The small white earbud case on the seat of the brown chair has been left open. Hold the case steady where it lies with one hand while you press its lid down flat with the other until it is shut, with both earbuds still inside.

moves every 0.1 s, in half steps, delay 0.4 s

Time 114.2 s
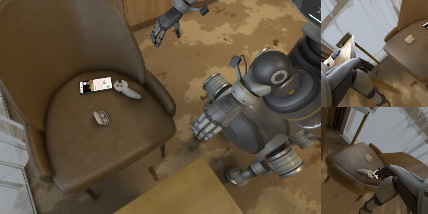C559 R514630403500600500415500447081t513490603i518589604m503590605r489590602l476588586e581538454 L540620311500600500585500553081t513510603i518411604m503411605r489410602l476412586e625618305

hold
Rt506503501i500503499m500501500
Rt531522501i501508497m500508499r500503499
Rt548548489i503520488m500521494r499511496l498504498
Rt542569472i504526481m500528489r497523487l495508494
Rt509573461i504523481m500525486r496525483l492513488
Rt488552470m500517487l492512488
Rt482527485i501504496m501508493l495506494
Rt490508496i499500500m500501499r500503497
Rt495495505i494480515m500478514r500493506l499499501
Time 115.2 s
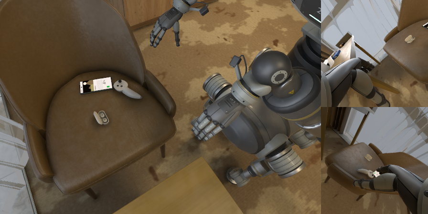C559 R514630403500600500415500447062t563534594i520606595m503610600r488602597l474591584e581538454 L540620311500600500585500553081t513510603i518411604m503411605r489410602l476412586e625618305

Rt493482510i492452522m499439514r502458518l502480511
Rt485471509i494435515m501418484r505424500l509447506
Rt475464500i498449505m502438460r506428467l513438480
Rt477470495i500473498m502473462r503460455l509458463
Ri500490498l507486472
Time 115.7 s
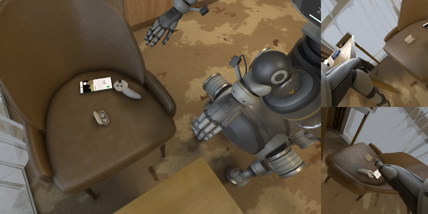C559 R514630403500600500415500447020t549583566i520612591m503620593r486618585l467599576e581538454 L540620311500600500585500553081t513510603i518411604m503411605r489410602l476412586e625618305

Rt492491498i500497499
Rt498498499i501497499l501500495
Ri503509502
Ri503509501
Ri502519503
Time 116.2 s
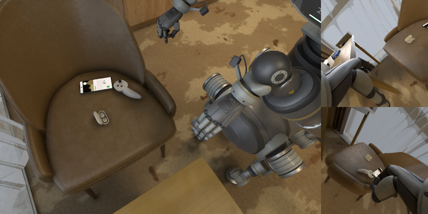C559 R514630403500600500415500447000t521541570i514546606m505537564r491534558l481532555e581538454 L540620311500600500585500553081t513510603i518411604m503411605r489410602l476412586e625618305

Ri501521501
Ri501521500
Ri500513499
Ri500512498
Ri501513497
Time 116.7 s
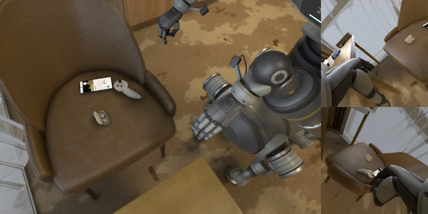C559 R514630403500600500415500447000t519539569i517555608m505536563r491534556l481532550e581538454 L540620311500600500585500553081t513510603i518411604m503411605r489410602l476412586e625618305

Ri501513497
Ri501512497
Ri501512496
Ri500509496
hold
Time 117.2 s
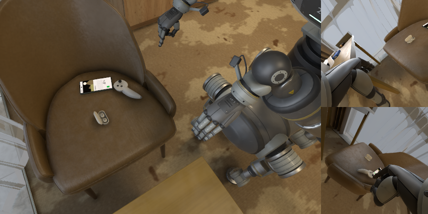C559 R514630403500600500415500447006t519539569i517578607m505536563r491534556l481532550e581538454 L540620311500600500585500553081t513510603i518411604m503411605r489410602l476412586e625618305

hold
Li501500500r500509501l500502501
Lm501500500r500536496l502520506
Li502500500m502500500r502553473l505545497
Lr502543457l506551473
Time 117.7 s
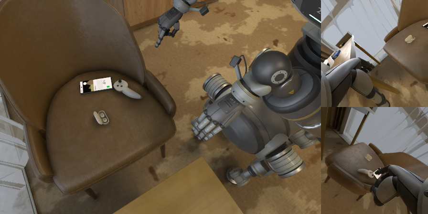C559 R514630403500600500415500447013t519539569i518592603m505536563r491534556l481532550e581538454 L540620311500600500585500553081t513510603i518411604m503411605r489410602l476412586e625618305

Lr502519463l503531461
Ll502509469
Ll500500489
Lr500499496l501500496
R493502496500498498500 L493504505498504502500r500500498
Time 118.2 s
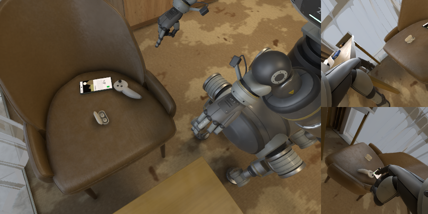C559 R514630403500600500415500447013t519539569i518592603m505536563r491534556l481532550e581538454 L540620311500600500585500553081t513510603i520411604m505411605r491466569l482466572e625618305

R482504488501498496500 L484508511493510503500r500500498
R469506482501496494500 L470514518489518504500r500500499
R460506476502494490500 L460520527485524505500
R453508472500492488500 L455524530482526507500
R449510469500492488500 L451526531482528507500
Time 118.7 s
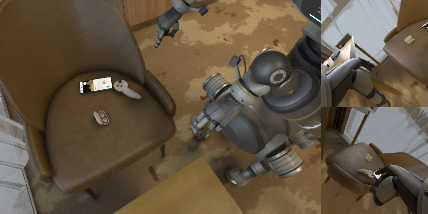C559 R513630402501600500416501446013t519539569i518592603m505536563r491534556l481532550e580538454 L539620312499600499586501551081t513511603i520411604m505411605r491467557l482468551e625618305

R449510467502492488500 L451528533482530507500e462508474
R447508467502492488500 L451528533482530509500e461506472
R447510467500492488500 L451528531482530509500
R449510469500492488500e411506484 L451526533482530507500
R449512469500492488500e416508479 L451528533482530507500
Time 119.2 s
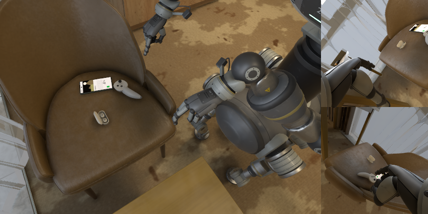C559 R501633395511599502420510441013t519539569i518592603m505536563r491534556l481532550e559542457 L527626319492598484595512528081t513511603i520411604m505411605r492467556l482468551e618619301

R449512469502492488500 L451528531482530509500
R449514467502490488500 L453530531482530509500
R449512467500492488500 L453530531482530507500
R449514469500492488500 L453530531482530507500
R449516469502492488500 L451530529482530507500
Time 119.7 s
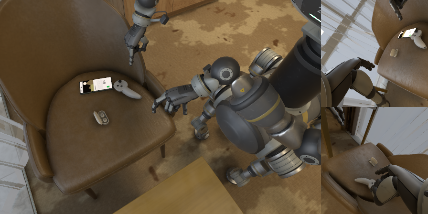C559 R487636386522597504426520435013t519539569i518592603m505536563r491534556l481532550e533544454 L513634328479593471598521497081t513511603i520411604m505411605r492467556l482468551e607620295

R449516469502492488500 L453532529482530509500e451492482
R451516470501492486500 L453534529482530509500
R451518470501492486500 L454534527480530506500
R451520470502492488500 L455534530480530506500e438484482
R451520470502492488500 L455534530482530507500e424474471
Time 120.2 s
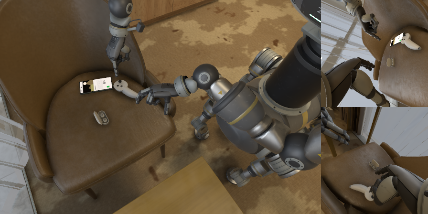C559 R475639378532594508434528431013t519539569i518593603m505536563r491534556l481532550e509542442 L501641335465586464592524469081t513511603i520411604m505411605r492467556l482468551e596619291

R453522470500492488500 L454536525482530507500e425470477
R453522470500492488500 L456538526482530507500e440472494
R453524470502492488500e458522426 L458540526482530507500
R451526470502492488500e461526421 L456540526482530507500
R451526470500492488500 L458540526482532507500
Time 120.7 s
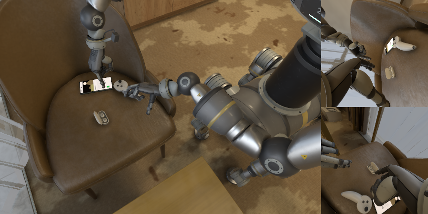C559 R461644370543590512444537426014t519539569i518593603m505536563r491534556l481532550e491542425 L487650343448576461577522440081t513511603i520411604m505411605r492467556l482468551e579615287

R456526473500492488500 L460538525482530507500
R462524476502492490500 L463536521484526507500
R469522482502494492500 L472530517489520506500
R476518487501496494500e493530444 L479524512491516504500
R485510491e496514460 L488514508494510501500
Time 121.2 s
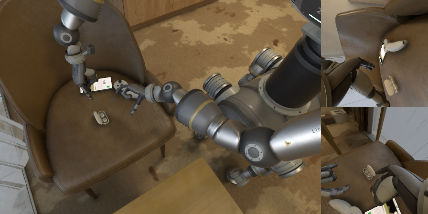C559 R447651361553583517456544422014t519539569i518593603m505536563r491534556l481532550e481550405 L474662351431564466552512416081t513511603i520411604m505411605r492467556l482468551e565608290

R493502495500500500500e499504484
hold
hold
L498502498
R498496500 L498498498e503508496
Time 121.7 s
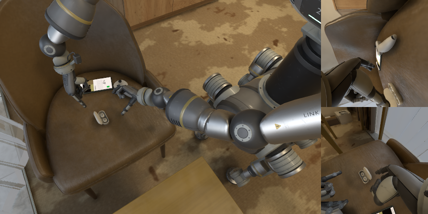C559 R441655357557580520462547421014t519539569i518594602m505536563r491534556l481532550e478560390 L467668355424559472539506408081t513511603i520411604m505411605r492467556l482468551e559604299

Re491492513 L498496500500500502500e499516485
R500498500e488492520 Le493526472
Re485492525 L498498500e489534463
Re484492527 Le485538460
Re484496527 Le485540462
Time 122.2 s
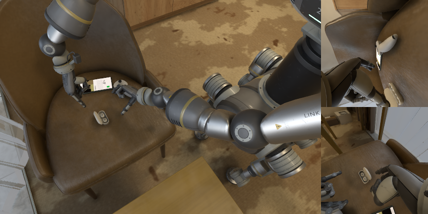C559 R441655357557580520461547421014t519539569i518594602m505536563r491534556l481532550e478560389 L467668355424559472539506408081t513511603i520411604m505411605r492467556l482468551e560604299

R498498500e489500526 L500500500e486538467
R500500500e491504523 L500500500500500500500e487534473
Re495504517 Le490528480
R500502502 L500500500
Re497504504 Le499508496
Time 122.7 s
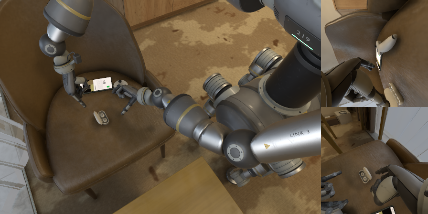C559 R441655357557580520461547421014t519539569i518594602m505536563r491534556l481532550e474559396 L467668355424558472539506408081t513511603i520411604m505411605r492467556l482468551e557614291

R502500500
hold
hold
R500500500
hold
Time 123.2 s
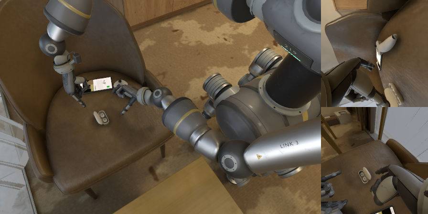C559 R441655357557580520461547421014t519539569i518594602m505536563r491534556l481532550e473559400 L467668355424558472539506408081t513511603i520411604m505411605r492467556l482468551e555620286

R502510492 L487508493
R505520483 L471516482
R508536479 L455528473
R510550482500500498500 L443538468
R509550487 L447540469
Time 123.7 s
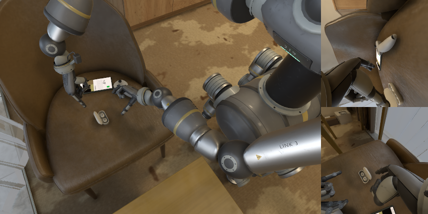C559 R441655357557580520461547421014t519539569i518594602m505536563r491534556l481532550e473559400 L467668355424558472539506408081t513511603i520411604m505411605r492467556l482468551e555620286

R507542495 L462538476
R504528501 L476530485
R504520501 L487522491500500498500e492488529
R502512500 L495514497e491492515
Le497496505
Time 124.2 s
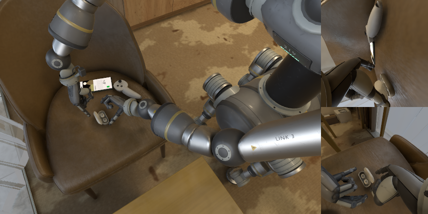C559 R443666353558579520462548421014t519539569i518594602m505536563r491534556l481532550e472566394 L454677347424558472539506408081t513511603i520411604m505411605r492467556l482468551e551617293

L500500500
hold
Lt500498501i498503501
Lt502485501i498506501
Lt503485501i499517503
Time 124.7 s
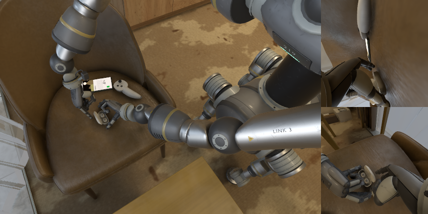C559 R444670353558579520462548421014t519539569i518594602m505536563r491534556l481532550e472570392 L452681346424559472539506408081t513511603i520411604m505411605r492467556l482468551e549615300

Lt502489500i500520503
Li500520501
Lt501493500i499520499
Lt502489500i499520499
Lt502483499i499520498
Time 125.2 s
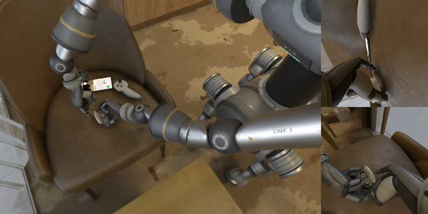C559 R444670353558579520462548421014t519539569i518594602m505536563r491534556l481532550e472570392 L452681345424559472539506408069t515498605i518422607m505411605r492467556l482468551e549615299

Lt502478499i499520498
Lt502474498
Lt502471497
hold
hold
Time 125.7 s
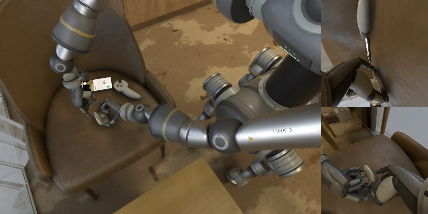C559 R444670353558579520462548421014t519539569i518594602m505536563r491534556l481532550e472570392 L452681345424559472539506408068t515500604i518429607m505411605r492467556l482468551e549615299

R511502506500502500500
R522504513
R522498515
R518492512500498500500
R516492511500494500500
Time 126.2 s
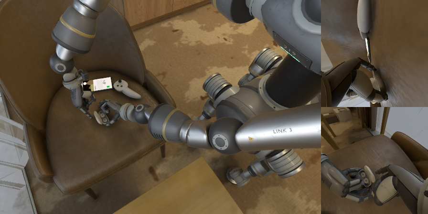C559 R444670353558579520462548421014t519539569i518594602m505536563r491534556l481532550e472570392 L452681345424559472539506408066t515497604i519426607m505411605r492467556l482468551e549615299

R516498511500494500500
R515504509500496500500
R513508509500496500500
R509512506500496500500
R505514503
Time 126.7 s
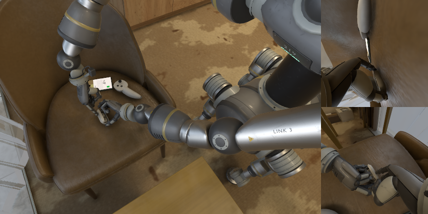C559 R450669356557579521463548420014t519539569i518594602m505536563r491534556l481532550e473567398 L452681345424559472539506408066t515497604i519426607m505411605r492467556l482468551e549615299

hold
R502502500i500503498
R500484500i500505497
R495460497i500508496
R485430491500502500500i500504498
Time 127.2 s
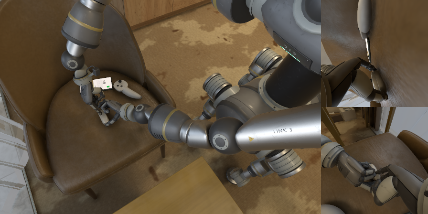C559 R452671358556580522465547419014t519539569i518593603m505536563r491534556l481532550e474567399 L452681345424559472539506408066t515497604i519426607m505411605r492467556l482468551e549615299

R480410486500504498500i500501500
R477400483500504498500i500497502
R477406483500504500500
R486442489
hold
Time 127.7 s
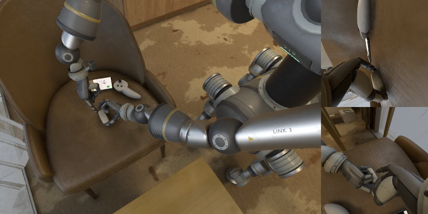C559 R450660357556580521464547419016t519539569i518598600m505536563r491534556l481532550e474562402 L452681345424559472539506408066t515497604i519426607m505411605r492467556l482468551e549615299

R500500500
hold
Lt499504500i500502501
Lt496519497i500495500
Lt495522495i500495500
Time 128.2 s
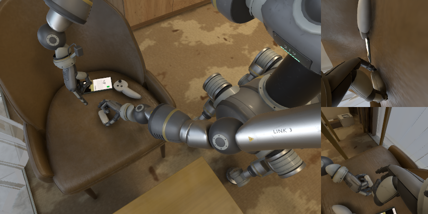C559 R446644354557580520462547420015t519539569i518595602m505536563r491534556l481532550e475552405 L452681345424559472539506408066t515497604i519426607m505411605r492467556l482468551e549615299

Lt496521492i500490498
Lt498509496i500488497
Lt500498501i500489497
Lt501492504i499493498
Lt501492504
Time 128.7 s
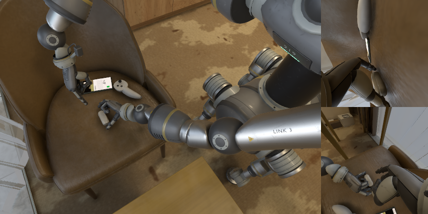C559 R446644354557580520463547420015t519539569i518595602m505536563r491534556l481532550e475552405 L452681345424559472539506408081t511515601i519420607m505411605r492467556l482468551e549615299

hold
hold
R498492500 L505488503
R498482500 L515474509
R496470497500502500500 L529460520500502500500t500499500
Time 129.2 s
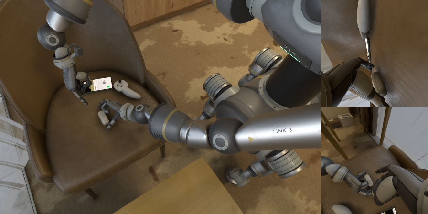C559 R446644354557580520463547420015t519539569i518595602m505536563r491534556l481532550e475552405 L452681345424559472539506408081t511514602i518410604m505411605r492467556l482468551e549615299

R495460497 L543452531
R491452496502504500500 L557450540500502500500
R489450496 L562452545500502500500
R489458494500502500500 L553462539500502500500
R491472494 L537474528500502500500e522516500
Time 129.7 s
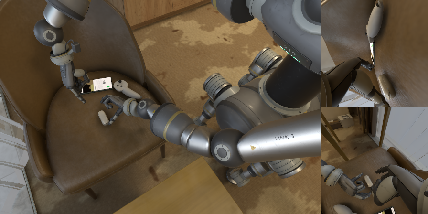C559 R446640353557580520462547420015t519539569i518595602m505536563r491534556l481532550e475550406 L456674349424559472538506408081t511512602i518410604m505411605r492467556l482468551e550616292

R495486497500502500500 L520488514
hold
L500500500
hold
hold
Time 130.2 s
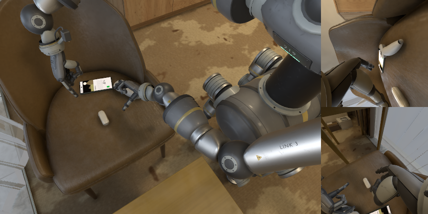C559 R443629352557580519460547422015t519539569i518595602m505536563r491534556l481532550e476545408 L470664358424559474536506407081t511512602i518410604m505411605r492467556l482468551e555620286

hold
hold
hold
hold
hold
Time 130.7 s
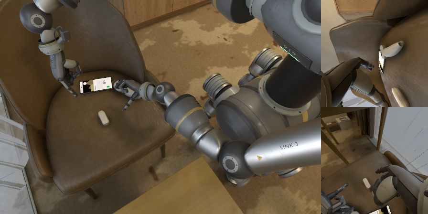C559 R443629352558580519460548422015t519539569i518595602m505536563r491534556l481532550e476545408 L470664358424559474536506407081t511512602i518410604m505411605r492467556l482468551e556621286

hold
hold
hold
hold
hold
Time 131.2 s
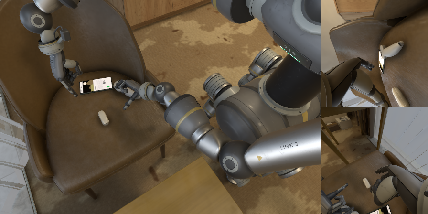C559 R443629352558580519460548422015t519539569i518595602m505536563r491534556l481532550e476545408 L470664358424559474536506407081t511512602i518410604m505411605r492467556l482468551e556621286

done
